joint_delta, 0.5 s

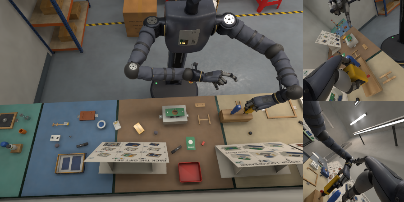R joints 90 24 -101 117 -39 -26 111, 443 174 1098, 39 76 -52, -1 57 82, 96, tips 15 -12 123, 24 105 124, 6 106 125, -9 41 66, -21 39 60. L joints 70 57 -57 73 111 -93 -75, 542 351 986, 0 0 -100, 0 100 0, 36, tips 15 -20 124, 23 -71 126, 6 -71 125, -10 -42 56, -22 -42 51. Torso joints 679. Base. Camera 936 -242 1961, -43 -1 -91, 4 100 -3

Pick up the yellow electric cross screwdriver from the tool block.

R452524474522592314785500t500500500i500500500m499500500r500500500l500500500 L500500500501500500500485t503474493i499514497m500513496r500499500l500500500 B500500500
